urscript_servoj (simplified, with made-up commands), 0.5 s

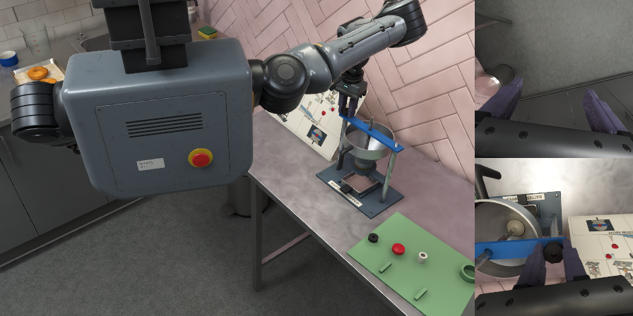R joints -58 110 27 87 -58 12 163, 417 -576 274, 0 0 -100, 85 53 0, 29. L joints 39 -2 -4 61 3 -100 2, 635 205 232, 0 0 -100, 0 100 0, 94. Torso joints 670. Base. Camera -749 -36 1159, 75 -10 -66, -17 -99 -3
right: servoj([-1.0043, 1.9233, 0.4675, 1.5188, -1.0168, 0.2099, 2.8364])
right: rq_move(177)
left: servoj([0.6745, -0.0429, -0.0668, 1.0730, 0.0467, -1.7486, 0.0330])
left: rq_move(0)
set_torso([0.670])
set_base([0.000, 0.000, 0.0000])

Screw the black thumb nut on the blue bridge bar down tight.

right: servoj([-1.0063, 1.9221, 0.4706, 1.5189, -1.0186, 0.2087, 2.8613])
right: rq_move(137)
